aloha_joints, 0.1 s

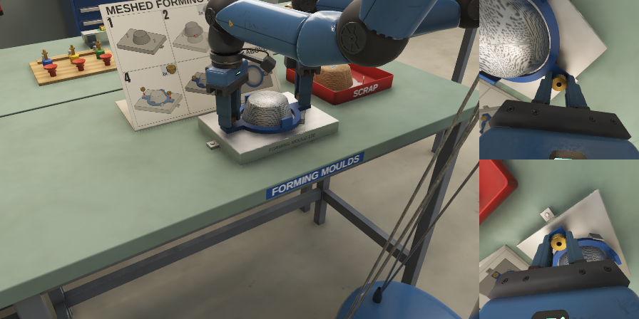R joints -18 0 96 0 -96 -19, 421 -107 60, 0 0 -100, -60 80 0, 28. L joints -18 17 74 0 -91 19, 519 71 61, 0 0 -100, -2 100 0, 28. Torso joints 845. Base. Camera 87 752 478, 43 -72 -55, -86 -50 -2
[-0.317, 0.305, 1.289, 0.002, -1.596, 0.335, 0.30, -0.308, 0.002, 1.676, -0.001, -1.678, -0.336, 0.30, 0.845, 0.000, 0.000, 0.000]

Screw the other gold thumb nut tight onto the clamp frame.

[-0.317, 0.305, 1.288, 0.000, -1.590, -0.153, 0.00, -0.307, 0.003, 1.674, -0.001, -1.677, 0.154, 0.00, 0.845, 0.000, 0.000, 0.000]
